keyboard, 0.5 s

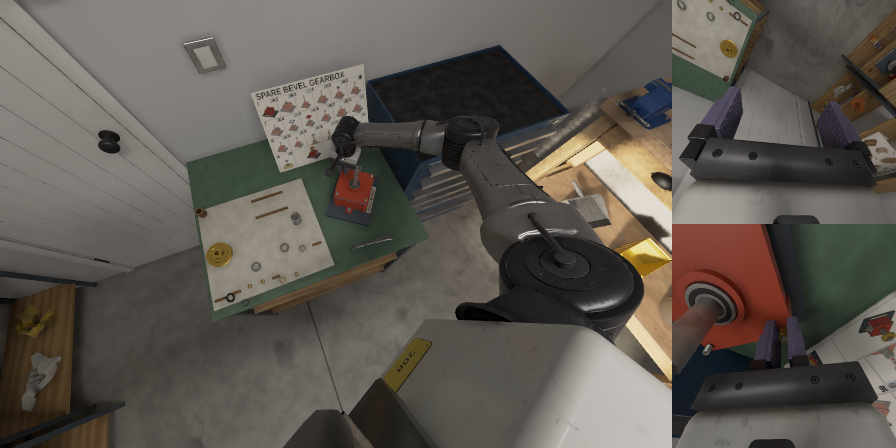R 31 698 506, 0 100 0, -94 0 35, 12. L -510 194 -105, 0 100 0, -71 0 -71, 94. Base. Head -45 68. Camera 1627, 0 93 37, 100 0 0

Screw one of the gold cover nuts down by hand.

R> e55 x5
